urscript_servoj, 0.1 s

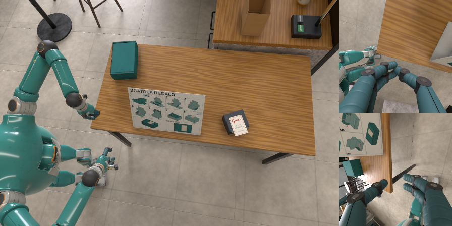R joints 121 67 -95 111 -62 44 -20, 479 -33 183, 9 55 -83, -15 -81 -56, 32, tips 0 -25 146, 12 24 146, -12 24 147. L joints 126 80 -93 127 -70 80 70, 381 197 181, 1 0 -100, 100 0 1, 0, tips 0 4 145, 12 -4 146, -12 -4 146. Torso joints 438. Base. Camera 876 -257 1364, -5 34 -94, 99 -8 -8
servoj([2.1107, 1.1660, -1.6589, 1.9346, -1.0849, 0.7695, -0.3443]) # right
rq_move(191) # right
set_thumb([0.000, -0.025, 0.146]) # right
set_index([0.012, 0.024, 0.146]) # right
set_middle([-0.012, 0.024, 0.147]) # right
servoj([2.2051, 1.4009, -1.6301, 2.2250, -1.2245, 1.3911, 1.2193]) # left
rq_move(255) # left
set_thumb([0.000, 0.004, 0.145]) # left
set_index([0.012, -0.004, 0.146]) # left
set_middle([-0.012, -0.004, 0.146]) # left
set_torso([0.438])
set_base([0.000, 0.000, 0.0000])

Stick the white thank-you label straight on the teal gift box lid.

servoj([2.1130, 1.1621, -1.6598, 1.9339, -1.0869, 0.7695, -0.3397]) # right
rq_move(190) # right
set_index([0.012, 0.024, 0.147]) # right
servoj([2.2039, 1.4061, -1.6304, 2.2267, -1.2254, 1.3902, 1.2160]) # left
set_thumb([0.000, 0.002, 0.144]) # left
set_index([0.012, -0.002, 0.146]) # left
set_middle([-0.012, -0.002, 0.146]) # left
set_base([0.002, -0.011, -0.0003])
